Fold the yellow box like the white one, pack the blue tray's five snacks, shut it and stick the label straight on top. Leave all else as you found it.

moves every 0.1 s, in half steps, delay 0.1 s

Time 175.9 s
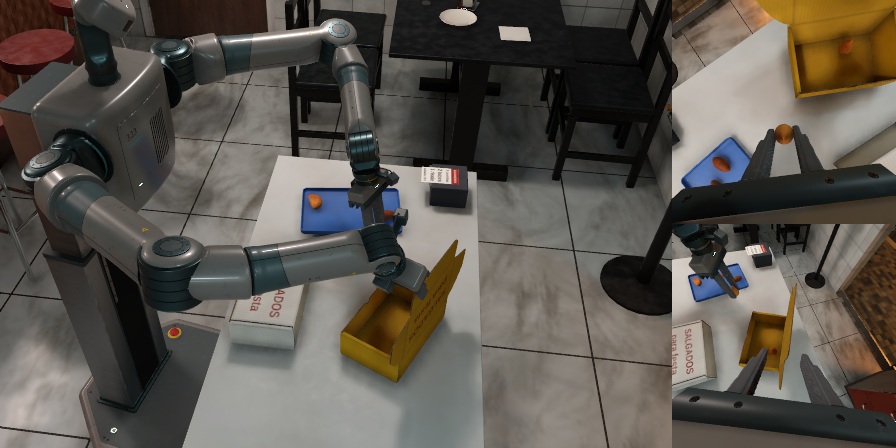C542 R538763485529585544583500445060e436698434 L530813573517598489444500417032e501718659

L554498353
L552500354e514520343
L552502354
L552512357
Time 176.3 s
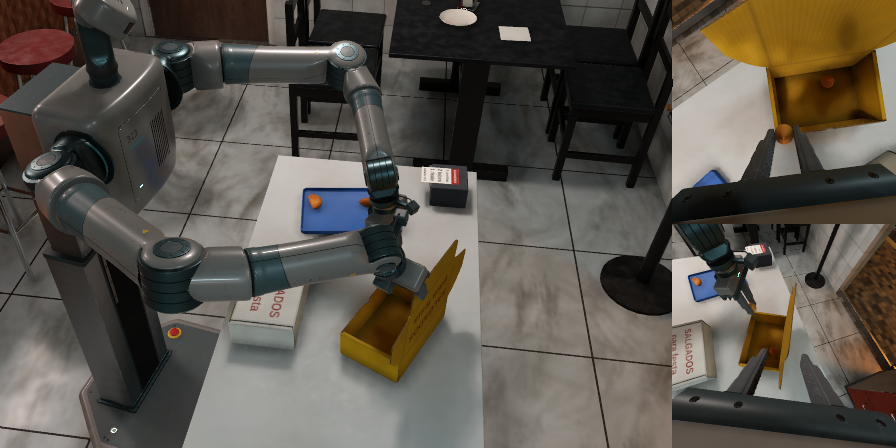C542 R538763485529585544583500445060e436698434 L541813544516598489444500417032e507720626

L546548377
L539584405
L527616444e469590403
L516626476e469590430
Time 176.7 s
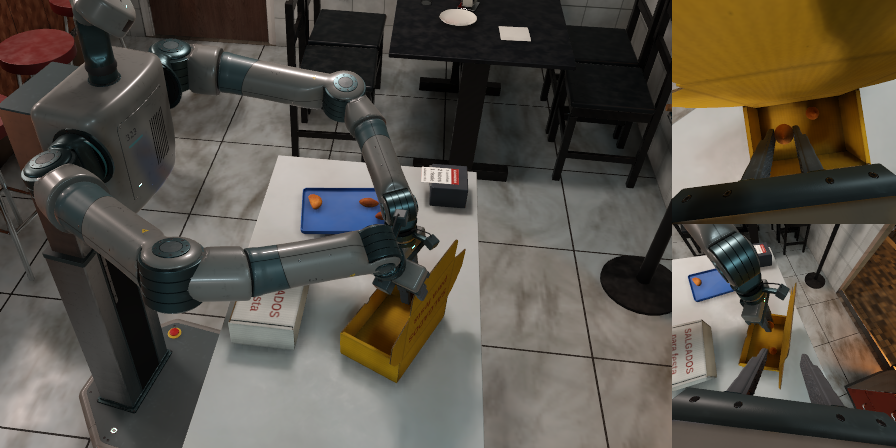C542 R538763485529585544583500445060e435698434 L549822523516598489444500417032e503732603

L509610497e473576454
L504584504
L504554504
L501536504
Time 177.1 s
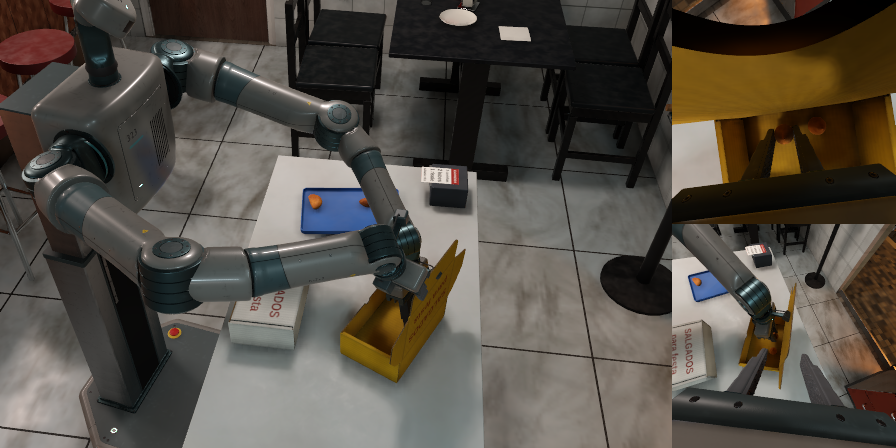C542 R538763485529585544583500445060e435698434 L551840521517598489444500417032e499742597

L500518503
hold
hold
hold
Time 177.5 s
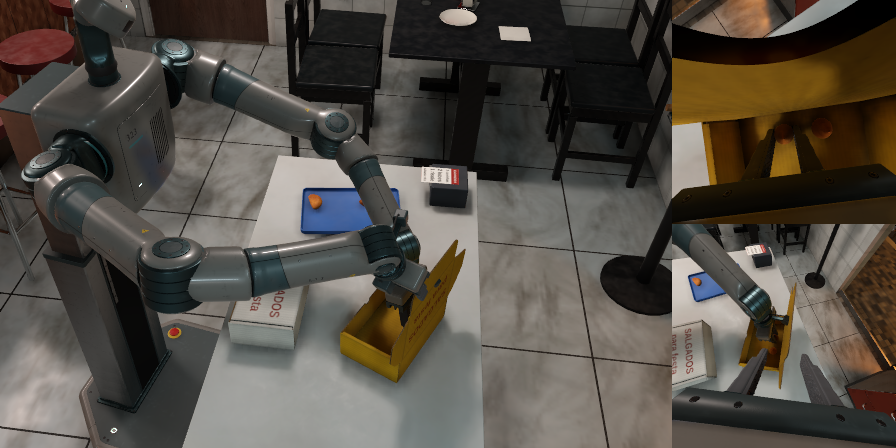C542 R538763485529585544583500445060e435698434 L551844521517598489444500417032e499744597

hold
hold
L498496504
hold
L497496506
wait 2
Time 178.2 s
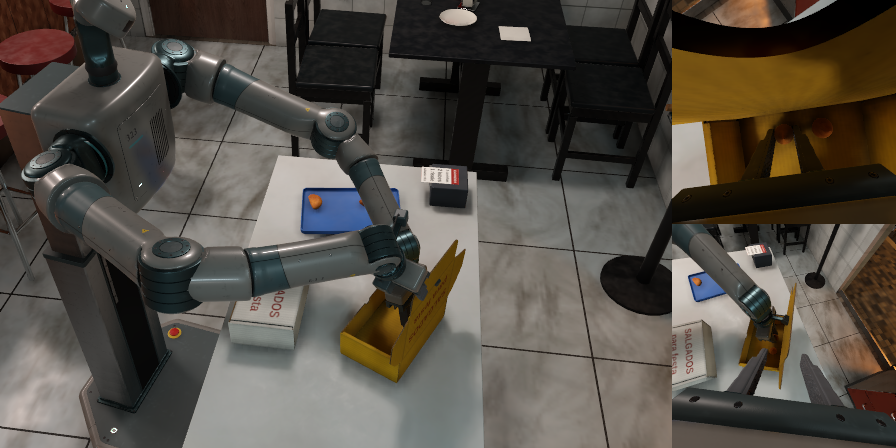C542 R538763485529585544583500445060e435698434 L551844522517598489444500417032e499744597

hold
L500498503500500500512
hold
hold
hold
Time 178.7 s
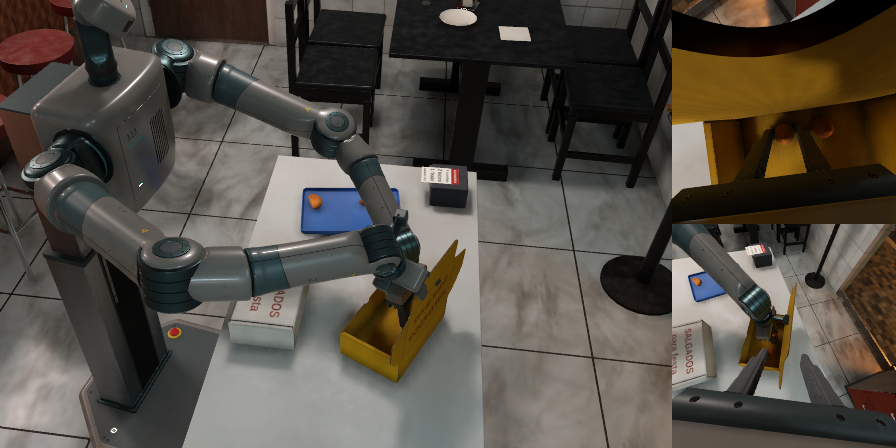C542 R538763485529585544583500445060e435698434 L551844522517598489444500417045e499744597

L496492504
L493464504
L491428508
L488388514e527428538
L484368524e528412553
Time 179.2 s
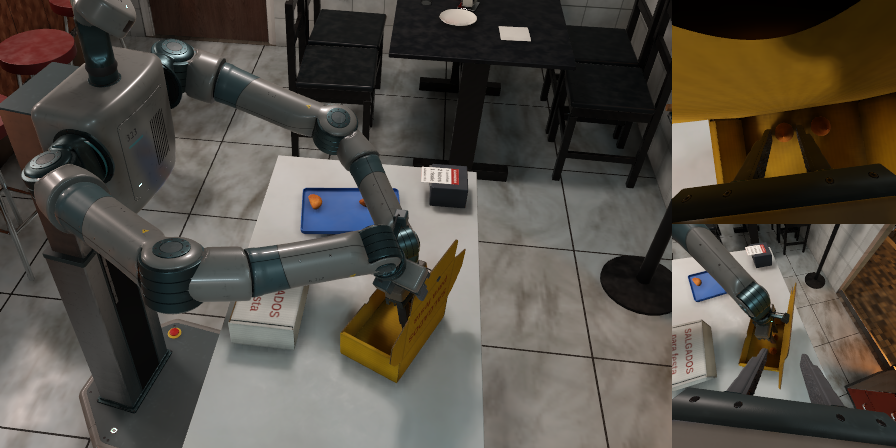C542 R538763485529585544583500445060e435698434 L551839522518598489444500417044e500741599

L477370555
L471392588
L468430624
L468462643e509464643
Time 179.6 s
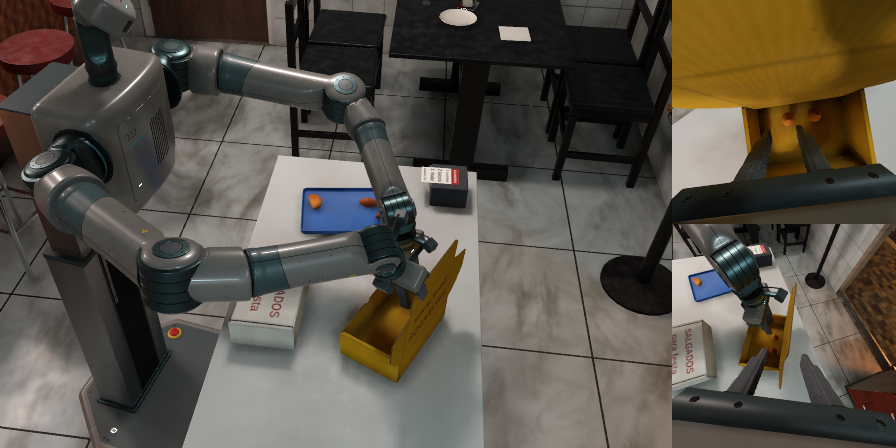C542 R538763485529585545583500445060e435698434 L548818529518598489444501417044e505726613

L467484655e499476647
L466492656e489480645
L464494655e479486647
L464496655501500501504e470488643
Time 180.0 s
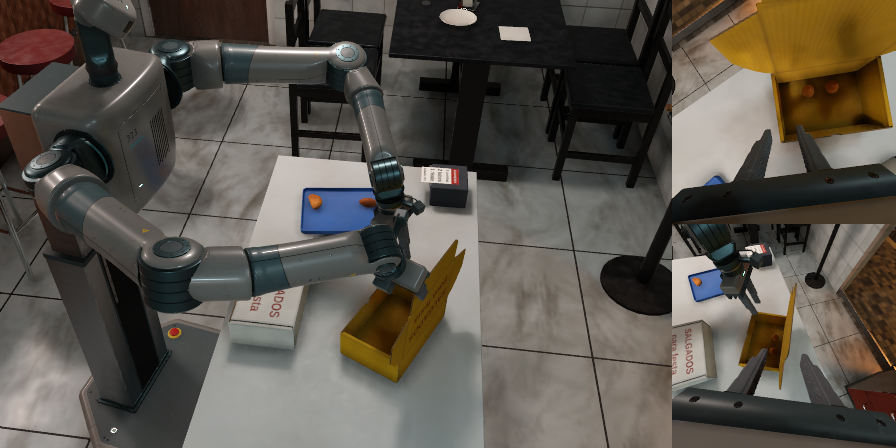C542 R538763485529585544583500445060e436698434 L542813557518598488444500417044e505719646

L464496655e462492640
L467494655e454492637
L467496655e445494634
L469500656501496501500e437496631
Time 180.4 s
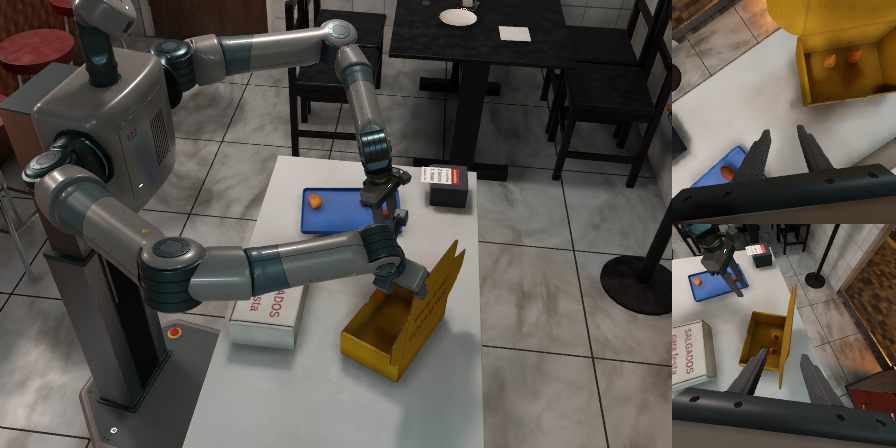C542 R538763485529585544583500445060e435698434 L537812580518598488444500417048e499717664

L472502653501482501500e433500621
L474504653500464500500e430500610
L476508652500452500500
L479512652500448500500
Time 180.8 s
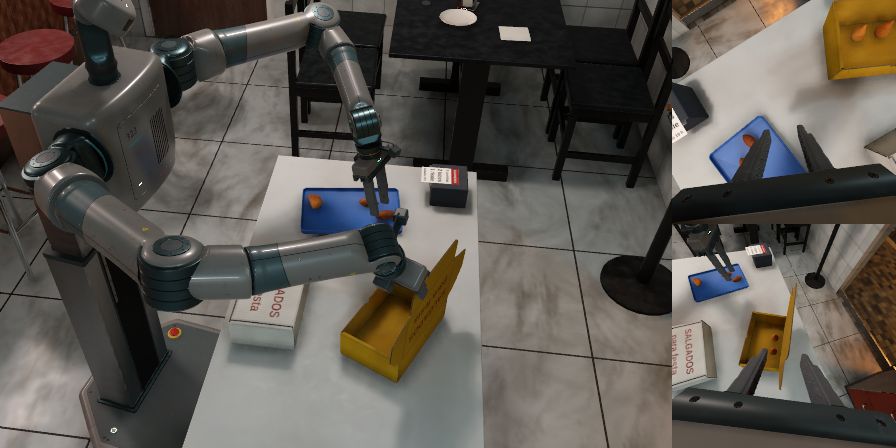C542 R538763486529585544583500445060e436698434 L532813610519598490455500411048e484717692

L482520649501452501500
L483534642501460501500
L484550620501474501500e443516554
L487556592e464514532
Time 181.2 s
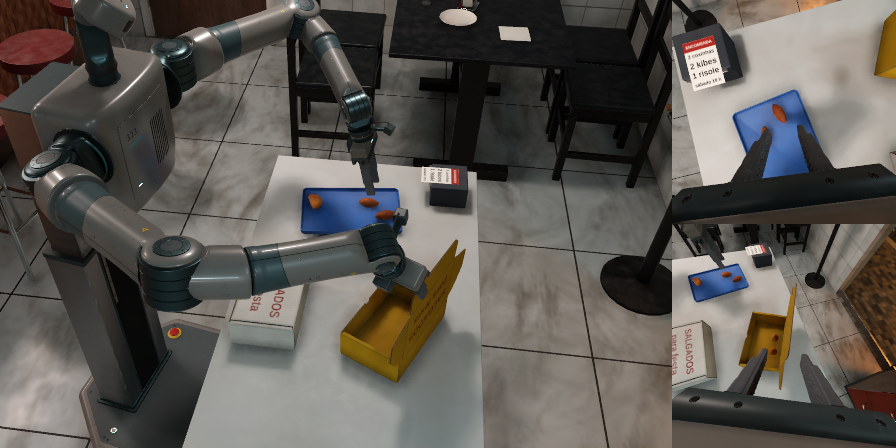C542 R538763486529585544583500445060e436698435 L529817633521598495478500402048e473719703

L491544552
L497522523
hold
hold
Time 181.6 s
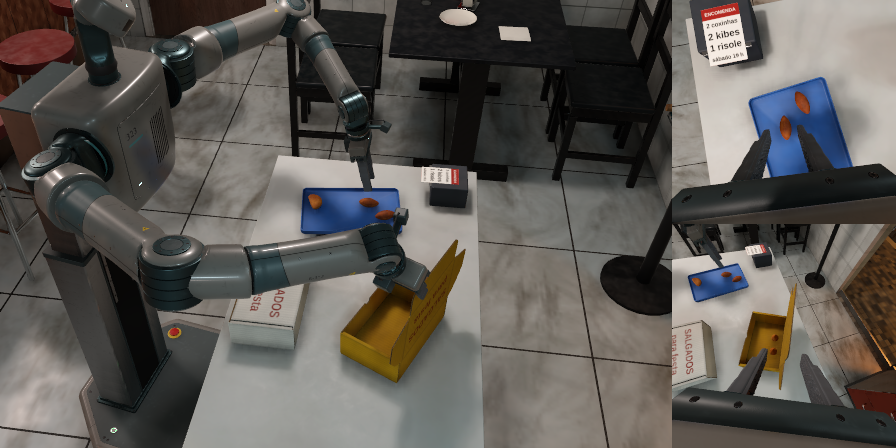C542 R538763486529585544583500445060e436698435 L528825645520598497484500401048e468720708

hold
hold
hold
L497498497
L497498494
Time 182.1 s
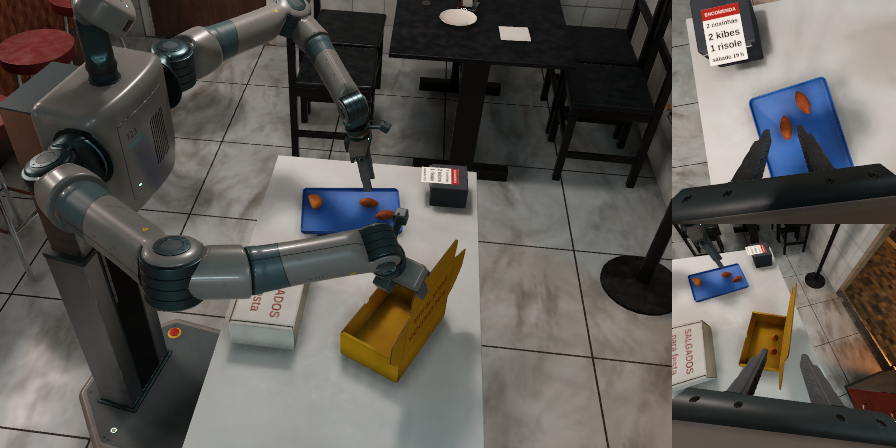C542 R538763486529585544583500445060e436698435 L528825645520598497484500401048e468720708

hold
hold
hold
L497518500
